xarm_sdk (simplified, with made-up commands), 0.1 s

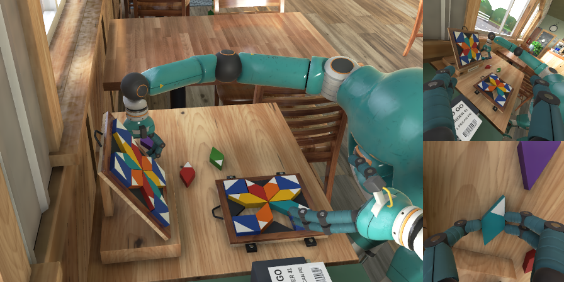R 666 -336 14, 1 1 -100, -100 -8 -1, 35, tips 0 -27 130, 12 25 131, -12 25 131. L 490 251 298, 20 -96 -21, -90 -26 35, 126, tips 0 75 145, 12 -74 147, -12 -74 147. Base. Camera 919 747 801, -33 -77 -55, -92 39 1
right.set_servo_cartesian([666.4, -335.8, 14.2, -179.7, 0.4, -85.1])
right.set_gripper_position(234)
right.move_thumb(0.0, -27.2, 129.9)
right.move_index(11.5, 24.5, 131.1)
right.move_middle(-11.5, 24.6, 131.4)
left.set_servo_cartesian([489.7, 251.2, 297.9, 121.4, -66.1, -17.5])
left.set_gripper_position(850)
left.move_thumb(0.0, 75.1, 145.4)
left.move_index(11.5, -74.1, 146.5)
left.move_middle(-11.5, -74.1, 146.5)
base.move(0.0, 0.0, 0.0)

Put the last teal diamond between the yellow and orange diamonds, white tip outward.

right.set_servo_cartesian([666.4, -335.8, 18.6, -179.7, 0.4, -85.1])
right.set_gripper_position(206)
right.move_thumb(0.0, -25.7, 128.5)
right.move_index(11.5, 23.3, 129.7)
right.move_middle(-11.5, 22.9, 129.9)
left.set_servo_cartesian([489.9, 251.1, 297.7, 121.3, -66.0, -17.5])
base.move(-0.2, -0.1, 0.0)
